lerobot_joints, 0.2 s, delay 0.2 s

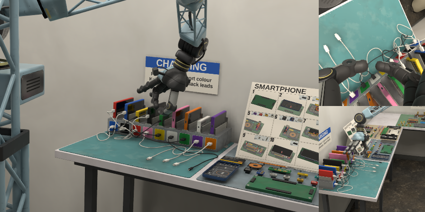R joints 72 67 54 87 -31 59 -52, 656 -367 156, 6 42 -91, 81 52 29, 14, tips 0 -20 158, 30 123 158, 0 17 160, -30 124 157. Torso joints 644. Camera -939 -542 495, 97 10 -20, 12 -99 5
{"j1.pos": 72.0, "j2.pos": 67.2, "j3.pos": 53.6, "j4.pos": 87.0, "j5.pos": -31.4, "j6.pos": 58.6, "j7.pos": -52.2, "grip.pos": 9, "thumb_x.pos": 0.0, "thumb_y.pos": -19.8, "thumb_z.pos": 157.7, "index_x.pos": 30.3, "index_y.pos": 123.4, "index_z.pos": 158.3, "middle_x.pos": 0.0, "middle_y.pos": 17.4, "middle_z.pos": 160.1, "ring_x.pos": -30.3, "ring_y.pos": 124.3, "ring_z.pos": 157.4, "t1.pos": 644.4}

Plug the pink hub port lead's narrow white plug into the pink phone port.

{"j1.pos": 68.0, "j2.pos": 59.2, "j3.pos": 44.2, "j4.pos": 92.4, "j5.pos": -26.4, "j6.pos": 57.0, "j7.pos": -24.7, "grip.pos": 9, "thumb_x.pos": 0.0, "thumb_y.pos": -20.0, "thumb_z.pos": 157.6, "index_x.pos": 30.3, "index_y.pos": 124.8, "index_z.pos": 156.9, "middle_x.pos": 0.0, "middle_y.pos": 17.6, "middle_z.pos": 160.1, "ring_x.pos": -30.3, "ring_y.pos": 124.3, "ring_z.pos": 156.4, "t1.pos": 644.4}
